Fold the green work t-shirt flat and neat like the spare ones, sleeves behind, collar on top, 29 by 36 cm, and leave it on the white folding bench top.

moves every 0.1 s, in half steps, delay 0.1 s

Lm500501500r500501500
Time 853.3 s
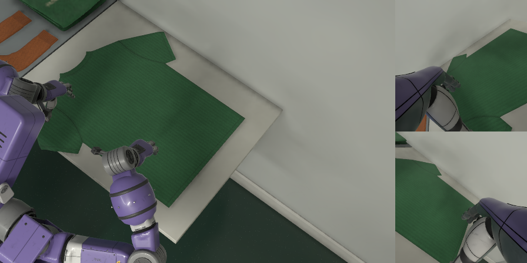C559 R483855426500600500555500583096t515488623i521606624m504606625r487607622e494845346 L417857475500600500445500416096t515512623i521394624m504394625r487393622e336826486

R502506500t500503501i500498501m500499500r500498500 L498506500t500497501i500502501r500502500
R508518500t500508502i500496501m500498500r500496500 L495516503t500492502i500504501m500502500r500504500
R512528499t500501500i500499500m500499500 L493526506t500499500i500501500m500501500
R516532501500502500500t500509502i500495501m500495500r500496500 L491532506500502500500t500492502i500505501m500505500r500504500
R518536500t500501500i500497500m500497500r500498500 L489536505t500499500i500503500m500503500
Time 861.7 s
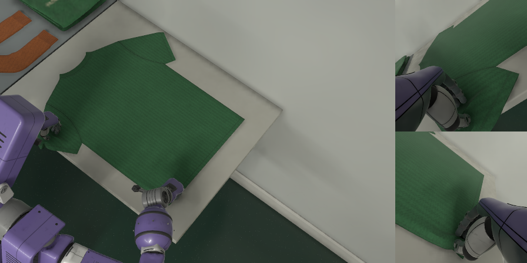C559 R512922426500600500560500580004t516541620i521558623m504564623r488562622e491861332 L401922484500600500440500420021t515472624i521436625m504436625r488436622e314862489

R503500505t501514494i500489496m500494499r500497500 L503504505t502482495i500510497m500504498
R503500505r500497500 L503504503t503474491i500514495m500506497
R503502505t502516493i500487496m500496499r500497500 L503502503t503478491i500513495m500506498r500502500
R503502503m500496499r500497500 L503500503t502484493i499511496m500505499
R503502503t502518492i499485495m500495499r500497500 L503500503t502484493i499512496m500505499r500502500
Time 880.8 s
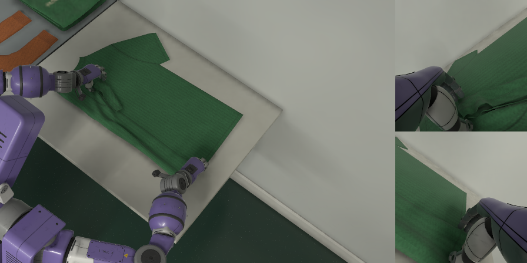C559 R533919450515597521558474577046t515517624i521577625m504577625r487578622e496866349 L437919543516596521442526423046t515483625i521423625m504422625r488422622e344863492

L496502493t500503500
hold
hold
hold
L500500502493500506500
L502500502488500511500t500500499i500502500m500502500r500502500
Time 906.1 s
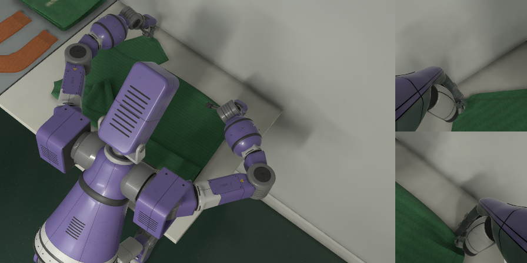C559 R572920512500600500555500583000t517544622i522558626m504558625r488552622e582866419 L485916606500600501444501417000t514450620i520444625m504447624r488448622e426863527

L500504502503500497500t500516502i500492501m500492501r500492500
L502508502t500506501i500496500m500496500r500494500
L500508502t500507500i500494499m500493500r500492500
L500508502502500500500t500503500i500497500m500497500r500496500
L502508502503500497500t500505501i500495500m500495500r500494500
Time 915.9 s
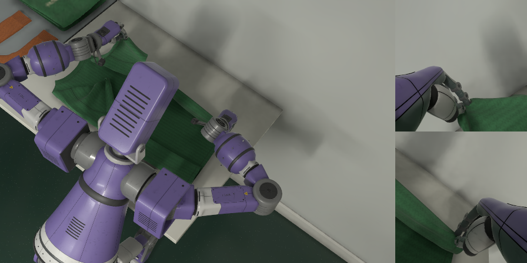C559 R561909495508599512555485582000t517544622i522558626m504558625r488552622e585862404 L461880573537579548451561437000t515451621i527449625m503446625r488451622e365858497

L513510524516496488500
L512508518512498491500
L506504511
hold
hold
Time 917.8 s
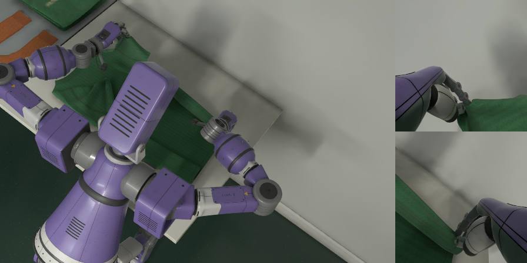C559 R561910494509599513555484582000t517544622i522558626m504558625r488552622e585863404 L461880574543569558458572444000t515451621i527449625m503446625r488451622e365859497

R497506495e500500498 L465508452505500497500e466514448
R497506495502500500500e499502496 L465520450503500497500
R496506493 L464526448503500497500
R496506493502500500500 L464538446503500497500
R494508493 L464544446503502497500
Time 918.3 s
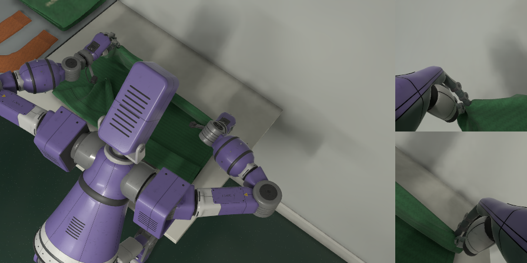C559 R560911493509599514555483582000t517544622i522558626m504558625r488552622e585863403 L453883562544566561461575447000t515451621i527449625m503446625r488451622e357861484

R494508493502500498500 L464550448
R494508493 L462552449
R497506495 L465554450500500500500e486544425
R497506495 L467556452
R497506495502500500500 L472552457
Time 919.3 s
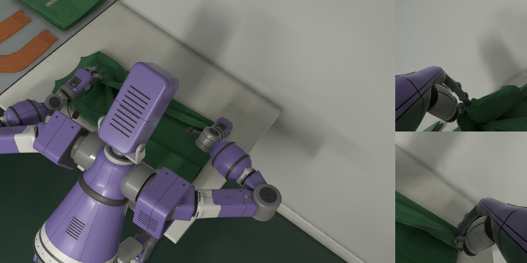C559 R558915490510598516554481582000t517544622i522558626m504558625r488552622e585866401 L438907540546564562462577449000t515451621i527449625m503446625r488451622e352881449

hold
R500500500
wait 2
L498500500
hold
L498498500
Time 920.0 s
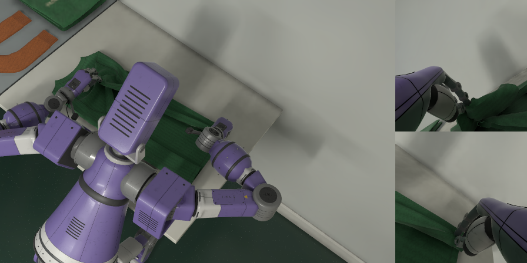C559 R558915490510598516554481582000t517544622i522558626m504558625r488552622e585866401 L437907539546564561461577448000t515451621i527449625m503446625r488451622e352882448

hold
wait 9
L500502498
R497506497 L497506497
R496512493 L496512493
R494516491 L494516489
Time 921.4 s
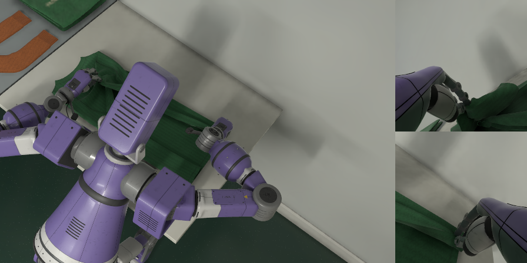C559 R558915490510598516554481582000t517544622i522558626m504558625r488552622e585866401 L437908539546564561461577449000t515451621i527449625m503446625r488451622e352883447

R494516491 L493520485
R492516492 L490518484
R494514493 L492518483
R497508497 L492514481
R500504498 L492512481
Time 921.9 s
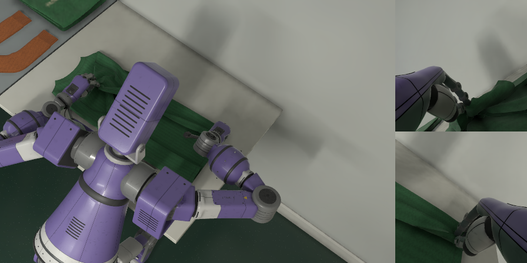C559 R556919488510598516554481582000t517544622i522558626m504558625r488552622e585868400 L435912536546564562462577449000t515451621i527449625m503446625r488451622e356889438

L492508481e515514464
L493506485e507502474
L494504491
hold
hold
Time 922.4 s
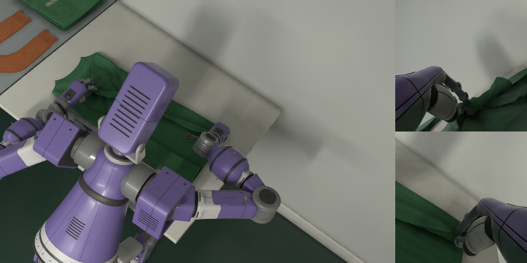C559 R556919487510598516554481582000t517544622i522558626m504558625r488552622e585868400 L434914532545564562462577448000t515451621i527449625m503446625r488451622e359892431

hold
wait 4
Le497494505
R500500502 L503498503e478466529
L506502507498500500500e461438554
R501500504498500500500 L506506511497500503500e465438563
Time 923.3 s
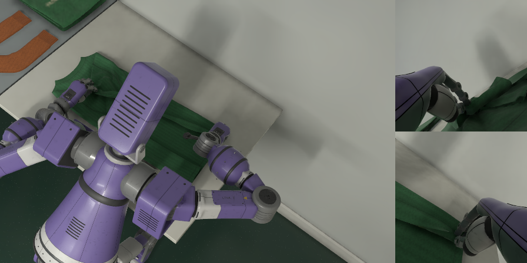C559 R556919487510598516554481582000t517544622i522558626m504558625r488552622e585868400 L434914532546564562462577449000t515451621i527449625m503446625r488451622e357890433

R501500504496500501500 L506506511497500503500e479456554
R503500503 L509504512497500503500
R503500503498500502500 L508504510497498503500
R501500504498500502500 L508504510
R501500504 L508504508498500502500
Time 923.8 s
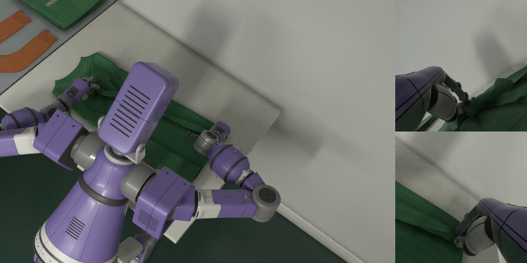C559 R556919488509599514555483582000t517544622i522558626m504558625r488552622e585868401 L436915535544567559460574446000t515451621i527449625m503446625r488451622e351879446

hold
hold
hold
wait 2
R500500500498500500500 L497498497
L494498491
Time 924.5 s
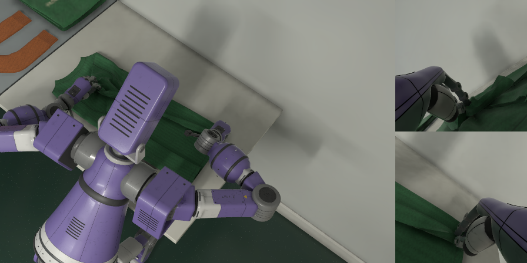C559 R557919489509599513555484582000t517544622i522558626m504558625r488552622e585868402 L437916536544568559459573446000t515451621i527449625m503446625r488451622e351877450

R500498498497500503500 L489498486e501498477
R502500498497500503500 L489498486502500498500e499496476
R502500498 L489498488e499496478
R500500500498500500500t502523489 L492498490t504481490e501496484
R500498500497500503500t501516493i498485494m500493497r500501500 L496496493t503487494i493510495m502506497r500498500e497488495
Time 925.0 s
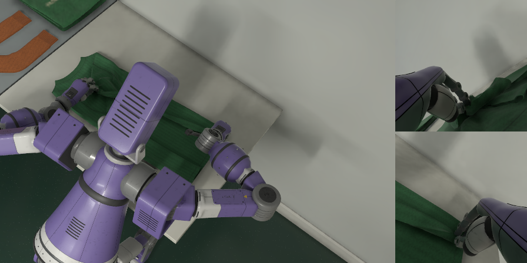C559 R557919488507599511555487582000t517544622i522558626m504558625r488552622e585867402 L434915533544567559460574446000t515451621i527449625m503446625r488451622e351876445

R500498500495500503500t499501499i499494498m500499499r500505500 L500494498t501501500i494503498m501501499r500494500e496482509
Rt499491502i500500499m500502500r500507500 L502494502t501514503i495494500m501496500r500493500e497486513
R500498500497500503500t499490502i501501499r500506500 L503496503t502514504i498496500m501499500r500494500
R502496502497500503500t499487502i500506500m500505500r500506500 L500496502t504520504i498492500m501496499r500492500
R503496503495500503500t500494501i500504501m500503501 L500494500t501508501i499496500m500497500r500495500
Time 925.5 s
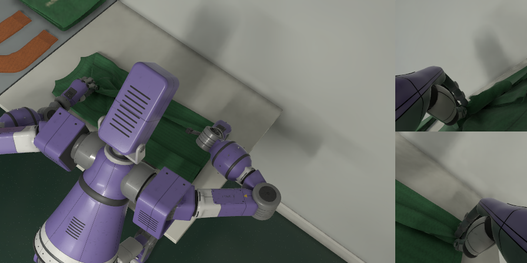C559 R556919488505600508555491583006t515537623i521558625m504559625r488559622e585866402 L434914532544567559460574446003t514461623i521443625m504442625r488444622e350874446

R503498505493500504500t500495501i500505501m500505501r500505500 L500494498t500506500i500494500m500494500r500493500
R503496505493500506500t500498500i500503500m500503500 L500494498t500501500i500498500m500497500r500497500
R503496503493500506500t500496500i500505500m500504500r500505500 L500492500t500504500i500495500m500494500r500494500
R501496504493500506500r500503500 L500492500i500496500
R501496504 L500494500
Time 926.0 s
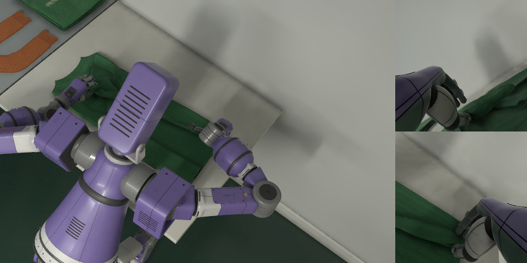C559 R557918489501600502555497583022t515528624i521565625m504565625r488566622e585865404 L434912532544567559460574446020t515471624i521436625m504435625r488435622e350873445

R500498502
hold
hold
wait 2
R503502497496500501500 L496494501497502505500
R505504493493500504500 L494486501493506508500
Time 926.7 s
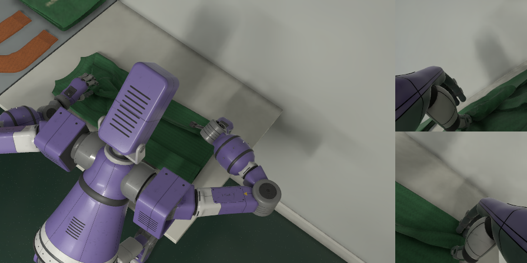C559 R557918489500600500555500583026t515526625i521567626m504567626r487568622e585865404 L434912532544567559460574446026t515474624i521433625m504432625r488432622e350872445

R501504487491500506500 L492480502490510510500
R496502482491500506500 L490478502488512513500
R491500479493500506500 L489478506485514516500
R488500480493500506500 L486478511485516518500t500501500i500499500r500499500
R486502481493500504500 L483480516485516518500
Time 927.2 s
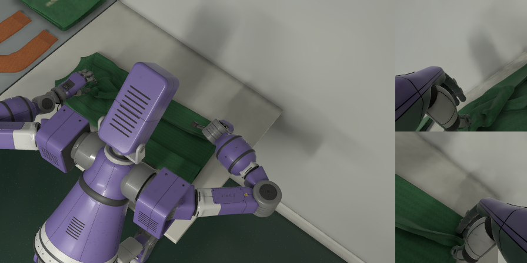C559 R557918486496600494555508583026t515526625i521568626m504567626r487568622e585864403 L432907532542576549448564444026t515474624i521433625m504432625r488432622e349860448

R485502479495500503500 L480480519483516518500m500499500
R485504479495500503500 L476482524483516518500
R488504480 L475484528483516518500
R488504484 L474486532483514518500
R491506486 L475490534483514518500t500501500
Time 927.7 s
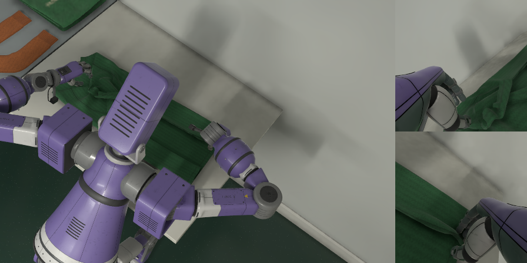C559 R553919480493599489555513582026t515526625i521568626m504567626r487568622e585864402 L426903537535588531431547445028t515474624i521432625m504431625r488431622e349850454

R494506489 L473492537485514518500
R496506493 L475494534489512515500
R498504498 L476496532490510512500
R500504500 L481498527492508510500
L487500517493506508500
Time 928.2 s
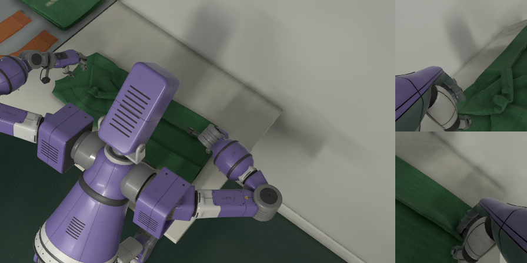C559 R551920478493599489555513583026t515526625i521568626m504567626r487568622e585865400 L419901545525595517420530449028t515475624i521432625m504431625r488431622e350848464

Rm500501500
L500500500500500500500
Rm501501500
L500500500
R500500500t500499500i500501500m501502500r500501500
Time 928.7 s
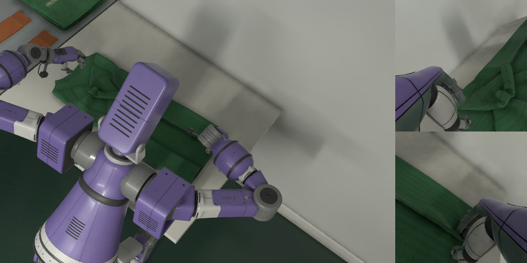C559 R551920478493599489555513583026t515526625i521567626m504567625r487568622e585865400 L418901547522597514418526450028t515475624i521432625m504431625r488431622e351849467

R500492500500498500500m500502500e500488500 L511500504500506502500e503510514
R498482500t500498500i500502500m500504500r500502500 L522500506499514504500i500499500r500499500
R498472500502496500500i500502500r500502500 L533500509499522506500
R498468500504496499500t500498500i500502500r500502500 L537500510499526506500
R498464500504496499500t500498500i500502500m499501500r500502500 L541500510502528508500
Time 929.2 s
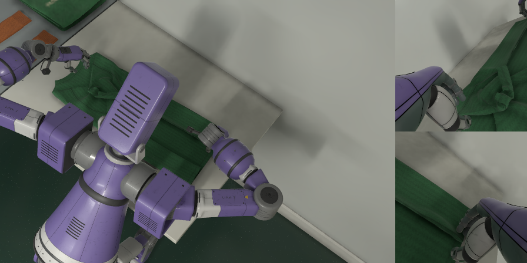C559 R551917478493599489554513583030t515524625i521569626m505571625r487570622e585862400 L421901548521597511413524457029t515475624i521431625m504431625r488431622e352850472

R496464499503494497500t500497500i500502500r500502500 L543500511500530508500t500501500m500499500
R494462501503494497500t500497500i500503500m500502500r500503500 L548500512500532508500
R492462502503494497500i500502500 L552500513500534508500
R490462502504494499500t500497500i500503500m500503500r500503500 L554500513500534510500
R488464503504494499500 L554498515500536510500i500499500r500499500
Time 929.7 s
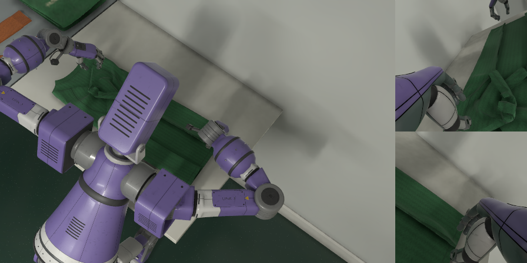C559 R550907478496600493550508586037t514521624i521573626m504573625r487574622e585859399 L434901551516599506402517485030t515476624i521431625m504430625r488430622e358854487

R488466503503494497500t501496500i500503500m500503500r500503500 L552498513500536510500
R486466503503494497500t501498500 L554500513500536510500
R486468503503494497500t500496500i500504500m500504500r500504500 L554500513500536508500
R484470503504494499500t500498500i500502500m500502500r500502500 L554500513500534508500t500501500
R484472503504494499500t500496500i500503500m500503500r500504500 L550500512500532508500
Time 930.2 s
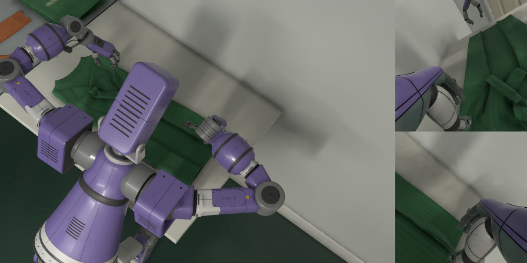C559 R547898479498600496545504589047t515516625i521578626m504578625r487578622e585856400 L447901554509600501402508517031t515476624i521430625m504430625r488429622e371860504

R484476501503494497500t500498500r500502500 L545500511500530508500e559504546
R484480501503496497500t500497500i500503500m500503500r500503500 L541500511502528508500
R484482503504496499500 L541500510502526508500m500499500
R486486503502496500500t500497500i500503500m500503500r500503500 L535500509501524506500
R488488503502496500500i500502500m500502500r500502500 L528500506499520506500
